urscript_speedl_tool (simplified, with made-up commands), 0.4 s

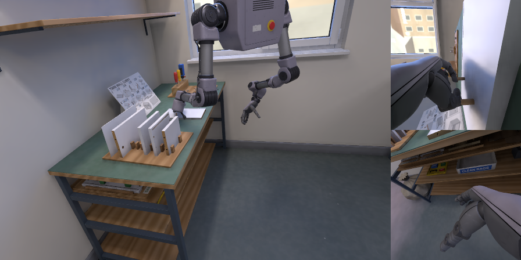R 315 681 1356, 4 63 -77, -86 41 29, 96, tips 15 -12 123, 26 105 124, 5 106 125, -16 106 122, -40 102 103. L -201 581 1438, -57 57 59, -58 23 -78, 6, tips 16 -31 108, 22 -61 107, 5 -43 74, -11 -40 66, -27 -38 59. Base. Camera 1417, -5 47 88, 99 11 0

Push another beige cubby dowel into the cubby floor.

right: speedl(in_tool([0.000, 0.000, 0.000, 0.00, 0.00, 0.00]), a=5)
right: rq_move(0)
right: set_thumb([0.000, 0.000, 0.000])
right: set_index([0.000, 0.000, 0.000])
right: set_middle([0.000, 0.000, 0.000])
right: set_ring([0.000, 0.000, 0.000])
right: set_little([0.000, 0.000, 0.000])
left: speedl(in_tool([-0.043, -0.012, -0.023, 0.00, 0.00, 0.00]), a=5)
left: rq_move(236)
left: set_thumb([0.000, 0.000, 0.000])
left: set_index([0.000, -0.003, 0.006])
left: set_middle([0.000, 0.000, 0.000])
left: set_ring([0.000, 0.000, 0.000])
left: set_little([0.000, 0.000, 0.000])
set_base([0.000, 0.000, 0.000])
